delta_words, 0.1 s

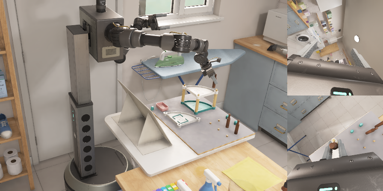R 497 885 1825, 55 83 5, 9 0 -100, 18. L 188 612 2192, 95 -20 -22, -28 -84 -46, 110. Base. Camera 2010, 2 48 87, 100 -4 0

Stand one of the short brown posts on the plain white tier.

R right 18 down 5 away 9 tipaway 0 close 18 L right 0
